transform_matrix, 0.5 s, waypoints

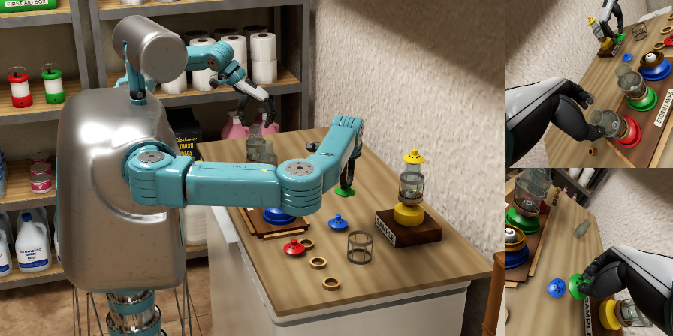R 575 -52 163, 2 1 -100, 50 86 2, 7, tips 16 35 124, 21 56 125, 4 57 125. L 426 273 225, 1 2 -100, -91 41 0, 51, tips 15 -12 124, 22 -78 125, 4 -78 126. Base. Camera -33 -1480 957, 22 87 -44, 97 -26 -2
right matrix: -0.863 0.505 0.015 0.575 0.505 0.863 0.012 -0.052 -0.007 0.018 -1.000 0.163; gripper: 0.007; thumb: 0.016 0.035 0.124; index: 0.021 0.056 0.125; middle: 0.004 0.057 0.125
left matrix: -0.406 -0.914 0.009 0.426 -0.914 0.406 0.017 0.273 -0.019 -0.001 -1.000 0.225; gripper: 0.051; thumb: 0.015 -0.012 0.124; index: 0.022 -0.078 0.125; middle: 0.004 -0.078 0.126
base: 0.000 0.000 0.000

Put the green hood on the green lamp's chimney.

right matrix: -0.858 0.512 0.027 0.511 0.513 0.858 0.030 0.037 -0.008 0.040 -0.999 0.221; gripper: 0.000; thumb: 0.016 0.044 0.121; index: 0.020 0.051 0.123; middle: 0.005 0.052 0.123
left matrix: -0.159 -0.987 -0.001 0.420 -0.987 0.159 0.003 0.279 -0.003 0.002 -1.000 0.235; gripper: 0.053; index: 0.022 -0.080 0.125; middle: 0.004 -0.081 0.126
